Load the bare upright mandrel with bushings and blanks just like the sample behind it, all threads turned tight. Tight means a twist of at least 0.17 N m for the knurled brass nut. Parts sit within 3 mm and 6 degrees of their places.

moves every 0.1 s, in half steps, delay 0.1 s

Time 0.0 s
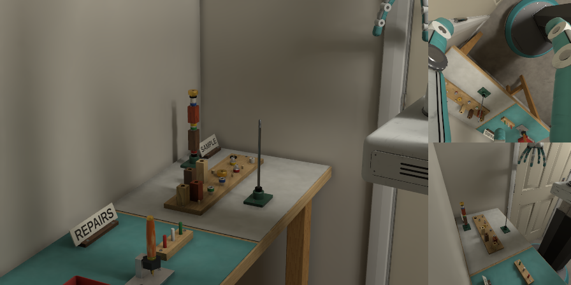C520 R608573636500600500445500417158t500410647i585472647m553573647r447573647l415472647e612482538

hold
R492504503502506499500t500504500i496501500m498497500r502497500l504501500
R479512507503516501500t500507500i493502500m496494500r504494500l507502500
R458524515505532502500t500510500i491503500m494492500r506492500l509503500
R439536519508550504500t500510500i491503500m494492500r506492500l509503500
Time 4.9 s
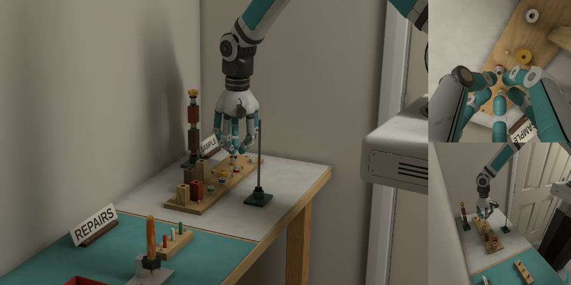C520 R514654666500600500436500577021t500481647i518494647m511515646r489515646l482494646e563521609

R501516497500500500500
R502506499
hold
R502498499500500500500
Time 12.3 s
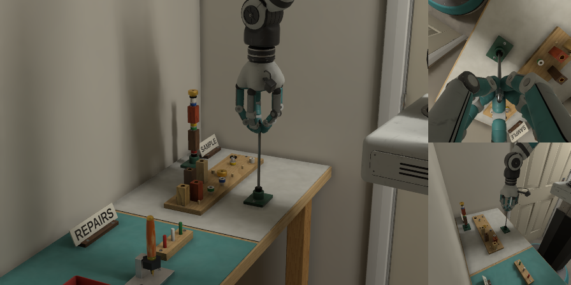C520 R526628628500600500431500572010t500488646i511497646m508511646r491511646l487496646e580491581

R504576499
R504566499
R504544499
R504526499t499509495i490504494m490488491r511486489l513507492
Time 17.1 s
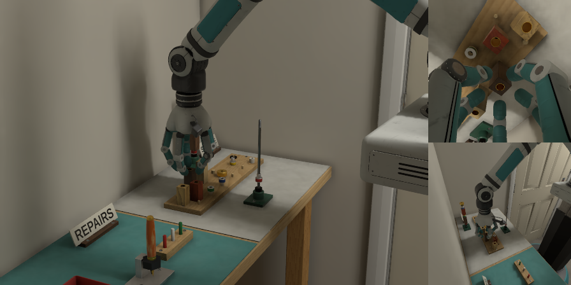C520 R486654638500600500426500568040t500472646i526491646m517523646r484523647l474491646e549522595

R502504499r503496500
Rt500504500i496502500m497496500r503495500l505502500
Rt500504500i496502500m497496500r503495500l505502500
Rt500504500i496502500m497496500r503495500l505502500
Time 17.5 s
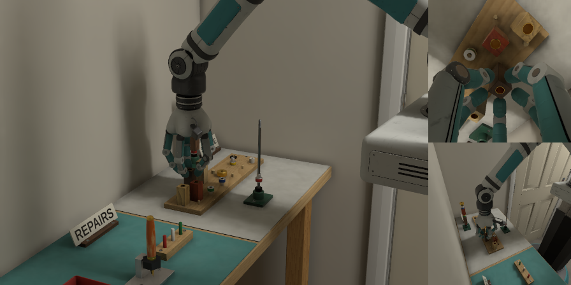C520 R486655637500600500426500568030t500477646i522493646m514519647r487518647l478493647e549523595

Rt500504500i496501500m497496500r504495499l505502500
R503498501t500504500i496501500m497496500r504495499l505502500
Rt500505500i500499500m497496500r501499499l505501500
Rt500499500l501500500
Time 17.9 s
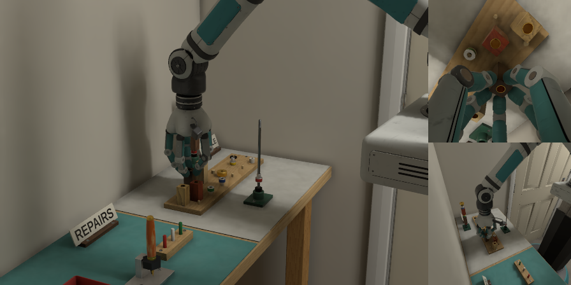C520 R486655637500600500426500568021t500481647i520494647m511515647r489514647l483495647e549523595

Rt500505497i491503495m495494495r506493495l508502495
R502498499t500510494i484506491m491488491r510487491l515504491
R502490499t500515492i479507488m489484488r513484489l519506488
R503478501l518504490
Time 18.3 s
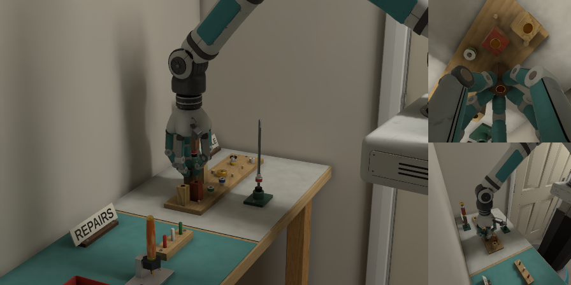C520 R486655637500600500426500568017t500482646i519494646m509513646r490512646l485496646e549523595

R504458501r512487490l517503490
R506438500l516502491
R512416498
R520402495500502500500
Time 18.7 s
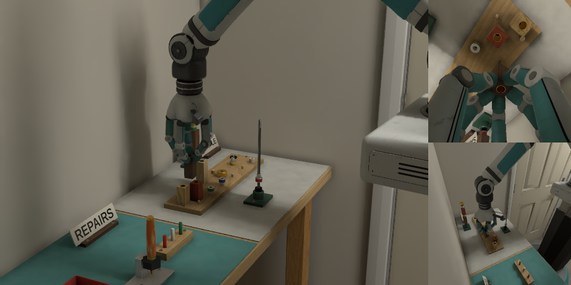C520 R487644637500600500426500568016t500482646i519494646m509513646r491511646l486497645e552518594

R533400493l516501491
R544404491
R557412488500502500500m490484489r513488491l516500491
R567420487
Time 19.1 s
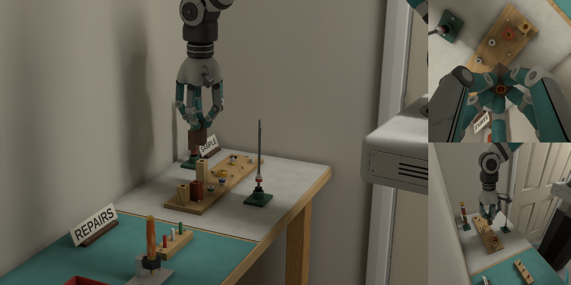C520 R494623636499600501427499569016t500482646i519494646m509513646r491511646l486497645e562504588

R579430483
R586442480497502499500
R593456480
R591468481i480507489r513489490l516499491
